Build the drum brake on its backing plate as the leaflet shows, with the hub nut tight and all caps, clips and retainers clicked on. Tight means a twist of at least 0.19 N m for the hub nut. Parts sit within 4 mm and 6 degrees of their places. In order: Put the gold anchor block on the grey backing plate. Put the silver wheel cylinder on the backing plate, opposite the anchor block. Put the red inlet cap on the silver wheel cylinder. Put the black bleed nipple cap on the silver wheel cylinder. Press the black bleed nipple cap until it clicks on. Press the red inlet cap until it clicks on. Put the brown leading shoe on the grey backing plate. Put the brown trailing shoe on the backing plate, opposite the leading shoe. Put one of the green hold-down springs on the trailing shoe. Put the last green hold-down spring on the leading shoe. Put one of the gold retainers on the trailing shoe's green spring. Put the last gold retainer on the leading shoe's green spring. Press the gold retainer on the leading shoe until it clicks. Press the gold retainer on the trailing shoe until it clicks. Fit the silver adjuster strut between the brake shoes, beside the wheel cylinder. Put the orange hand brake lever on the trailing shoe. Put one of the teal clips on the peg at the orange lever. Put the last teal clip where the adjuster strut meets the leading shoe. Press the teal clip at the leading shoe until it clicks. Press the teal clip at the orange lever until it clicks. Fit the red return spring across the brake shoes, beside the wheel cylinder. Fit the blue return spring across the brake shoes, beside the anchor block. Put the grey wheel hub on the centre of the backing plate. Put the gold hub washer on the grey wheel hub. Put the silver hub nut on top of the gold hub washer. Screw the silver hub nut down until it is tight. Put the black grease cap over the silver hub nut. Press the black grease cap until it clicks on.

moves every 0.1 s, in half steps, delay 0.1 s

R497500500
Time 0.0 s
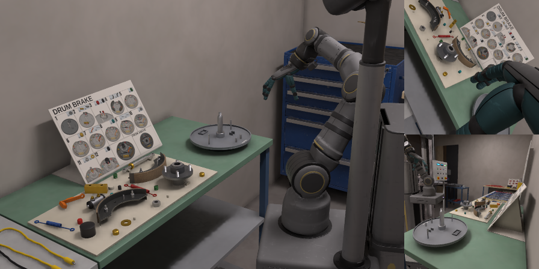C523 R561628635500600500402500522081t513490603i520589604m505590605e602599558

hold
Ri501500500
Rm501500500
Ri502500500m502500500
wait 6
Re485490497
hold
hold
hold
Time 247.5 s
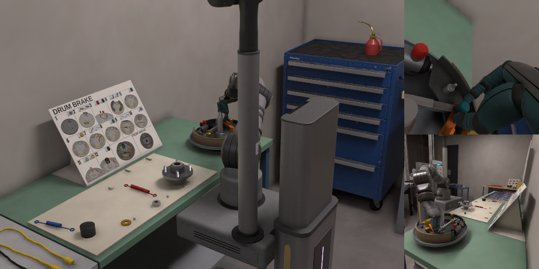C523 R517686745501600500453501589009t513524604i513555606m505537557e542631646

Ri500501499m500501503
Ri499500499m500500502
Rm500500502
hold
Rm500500502
hold
Rm500500501
hold
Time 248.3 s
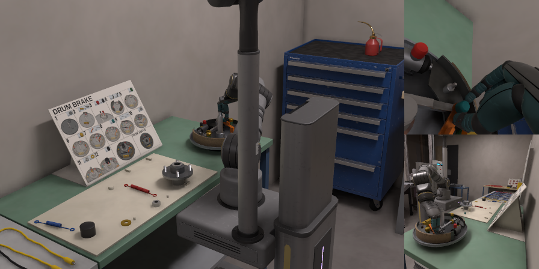C523 R518686745501600500454501589011t513523604i512556605m506537561e542631646

R499494498t500498500i500502500
R497466492500496500500m500500501
R491432482500492500500
R481406459501480502500
R470398437501468502500
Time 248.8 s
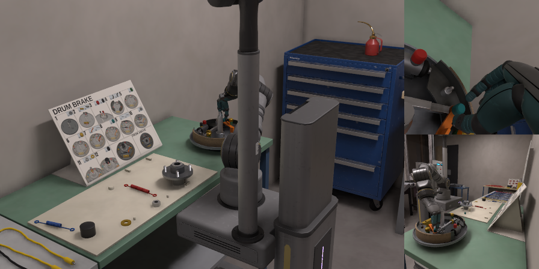C523 R517681743501600500452501588013t513522604i513557605m506537562e542629645

R462402421500458500500
R456412416500452500500
R452438411498448501500e533458457
R452464408498448501500e535468460
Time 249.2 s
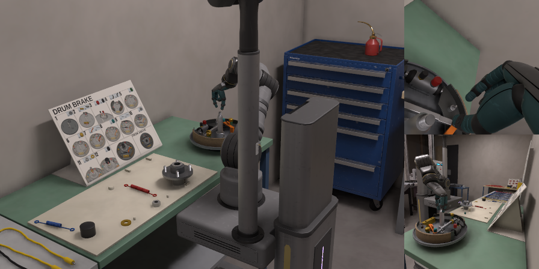C523 R512667732501600501435500576013t513521604i513558605m506537562e545619638

R451494406498446501500e539480465
R452512404498446501500e537486466
R452524404498446501500e535490470
R452530404498448501500e533494475
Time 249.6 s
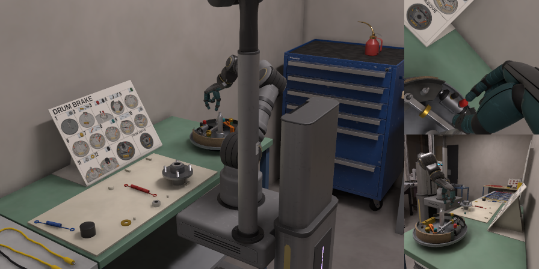C523 R505665719501600500417500556013t513521604i513558605m506537562e551614632

R452534404500448500500
R450534405500448500500
R452534404498448501500
R453534405498448501500
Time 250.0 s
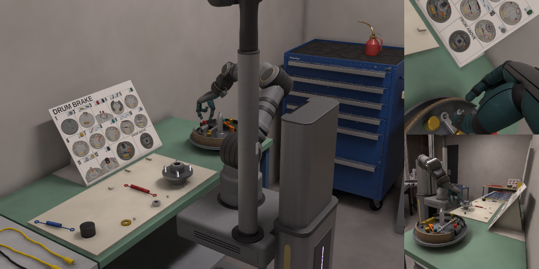C523 R498670704501600501405500532013t513521604i513558605m506537562e555613629

R453534405498448501500
R451534406498446501500
R452534411498446501500
R451534416498448501500
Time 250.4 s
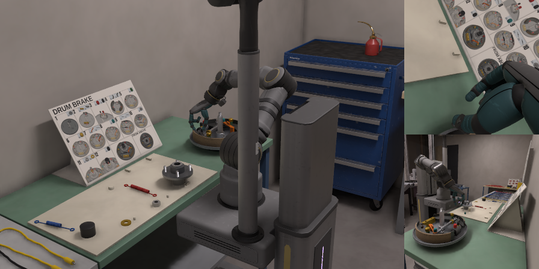C523 R491676690500600500400500505013t513521604i513558605m506537562e558614627

R449534423500448500500
R447534424500448500500
R448534416500448500500e496522521
R454536404498450501500
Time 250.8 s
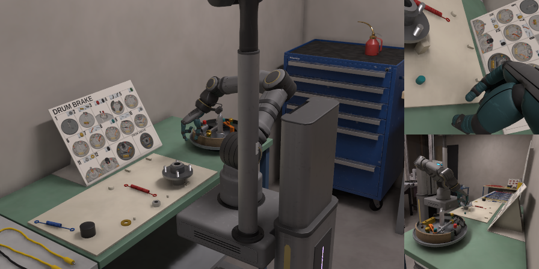C523 R483681678500600500402500478013t513521604i513558605m506537562e558616629

R463540405498456501500
R471544416498464501500
R482534443500476500500
R489522469
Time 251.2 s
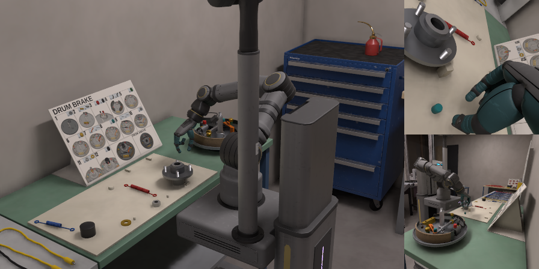C523 R478687665500600500410500457013t513521604i513558605m506537562e558619631

hold
hold
hold
hold
hold
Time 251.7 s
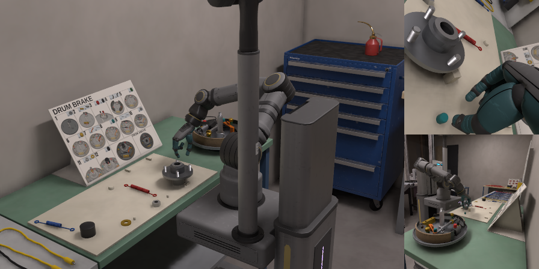C523 R477689662500600500412500453013t513521604i513558605m506537562e558619632

R501522502
R503542500
R503556500
R503554500
R500546500
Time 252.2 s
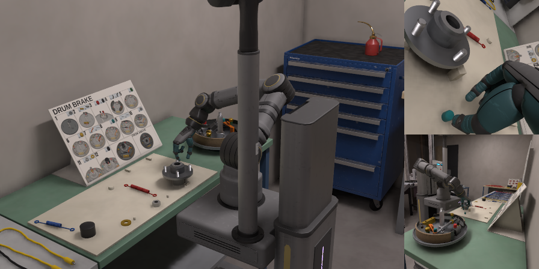C523 R477693662500600500412500453013t513521604i513558605m506537562e558621633

R500538500
hold
R500514500
hold
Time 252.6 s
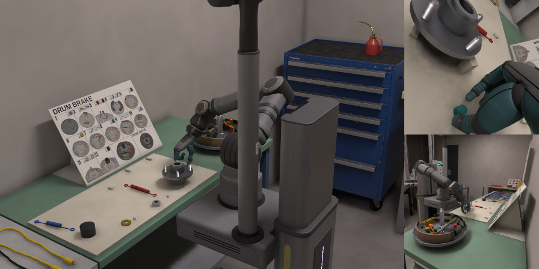C523 R477700662500600500412500453013t513521604i513558605m506537562e558624635

hold
R498500501
hold
Rt500503500i500498500
Rt500506500i500496500
Ri500496500
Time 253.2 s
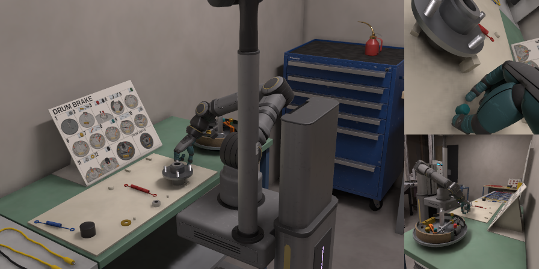C523 R477700662500600500412500453013t513522604i513557605m506537562e558624635

Rt500505500i500496500
Rt500504500i500496500
Rt500504500i501496500
Rt500505500i501495500
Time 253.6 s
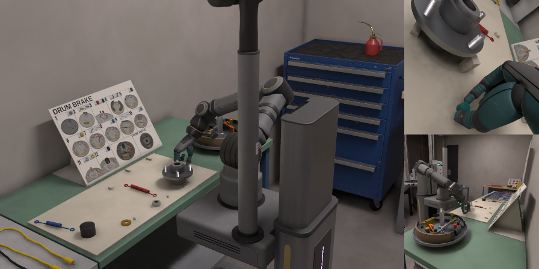C523 R477700662500600500412500453005t513528605i513553605m506537562e558624635

Rt500503499i500497499
Rt501506498i501494498m500500497
hold
Rt500508498i501492498
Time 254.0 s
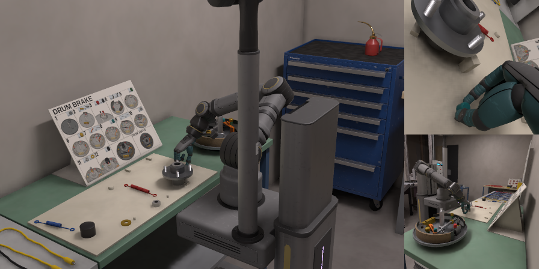C523 R477700662500600500412500453003t513529605i513551605m506537561e558624635

Rm500500497
hold
Rt501508498m500500497
hold
